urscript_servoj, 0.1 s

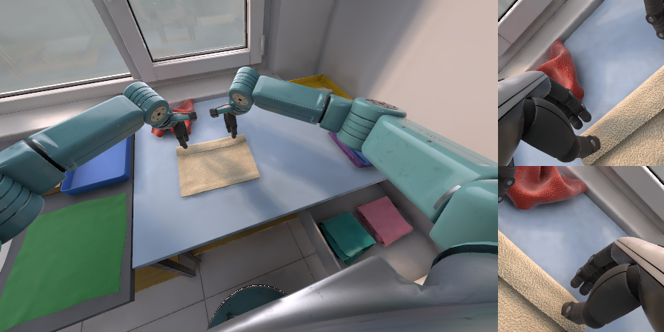R joints 82 26 -71 78 47 -72 52, 665 -130 754, -13 6 -99, 99 0 -13, 22, tips 15 28 124, 21 65 126, 4 66 125. L joints 91 12 -85 65 55 -65 54, 672 34 757, -13 -4 -99, -99 10 13, 22, tips 15 -29 125, 21 -65 126, 4 -66 126. Torso joints 163. Base. Head -20 54. Camera 203 -25 1204, 55 -20 -81, -34 -94 0
servoj([1.4381, 0.4459, -1.2465, 1.3572, 0.8208, -1.2516, 0.9138]) # right
rq_move(197) # right
set_thumb([0.015, 0.028, 0.124]) # right
set_index([0.021, 0.065, 0.126]) # right
set_middle([0.004, 0.066, 0.125]) # right
servoj([1.5924, 0.2034, -1.4753, 1.1370, 0.9528, -1.1368, 0.9393]) # left
rq_move(197) # left
set_thumb([0.015, -0.029, 0.125]) # left
set_index([0.021, -0.065, 0.126]) # left
set_middle([0.004, -0.066, 0.126]) # left
set_torso([0.163])
set_base([0.000, 0.000, 0.0000])
set_head([-0.3507, 0.9508])

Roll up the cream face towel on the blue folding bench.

servoj([1.4040, 0.4487, -1.2564, 1.3583, 0.7634, -1.1975, 0.9358]) # right
set_thumb([0.015, 0.029, 0.124]) # right
set_index([0.021, 0.066, 0.126]) # right
set_middle([0.004, 0.066, 0.126]) # right
servoj([1.5609, 0.1999, -1.4868, 1.1204, 0.9004, -1.0801, 0.9538]) # left
set_thumb([0.015, -0.028, 0.125]) # left
